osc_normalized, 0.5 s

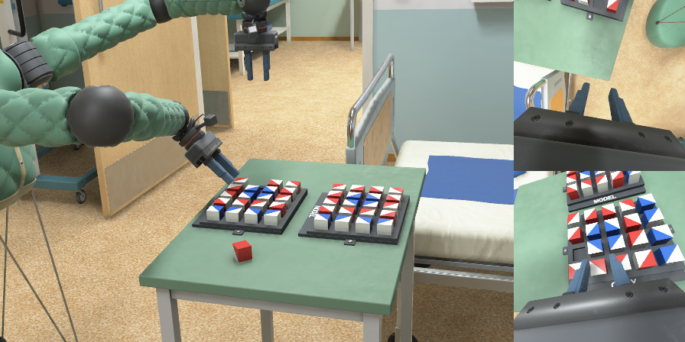R 679 212 73, 71 2 -71, 2 -100 0, 36. L 682 463 272, 0 0 -100, -100 0 0, 36. Camera 1277 -1334 695, -30 89 -35, 95 30 -5

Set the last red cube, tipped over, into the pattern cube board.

[0.225, -0.581, 0.014, -0.003, 0.002, 0.360, 0.17, -0.003, -0.003, 0.002, 0.000, 0.000, 0.000, 0.35]
